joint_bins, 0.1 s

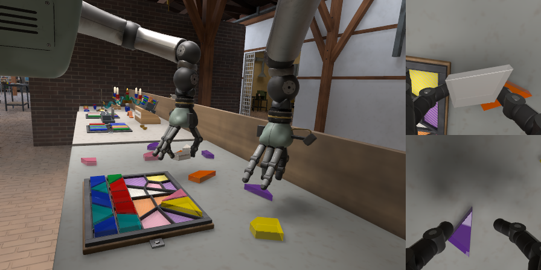R joints 97 16 -122 78 -63 13 -43, 587 -127 68, -2 -2 -100, -96 -28 3, 48, tips 0 -34 145, 23 96 135, 0 32 146, -23 102 129. L joints 87 35 -103 109 -75 -5 -22, 461 144 78, -3 -4 -100, 100 -9 -3, 53, tips 0 36 145, 23 -84 143, 0 -34 146, -23 -80 144. Torso joints 847. Base. Camera 69 -568 298, 54 82 -19, 84 -54 5

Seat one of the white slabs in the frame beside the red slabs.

127 123 127 125 129 129 122 98 128 128 128 128 128 128 128 128 128 128 128 128 122 126 132 142 125 122 176 76 128 128 128 128 128 128 128 128 128 128 128 128 128 128 128 128
